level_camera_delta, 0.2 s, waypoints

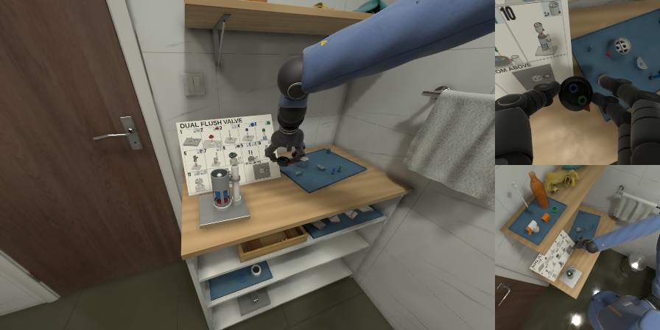R 151 329 610, 11 86 51, 99 -11 -2, 56, tips 0 -39 178, 15 45 178, -15 34 179. Base. Head 16 31. Camera 460, 0 51 86, 100 0 0

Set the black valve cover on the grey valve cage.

R455483488500482501485t500509498i500500500m500482495 B500500500
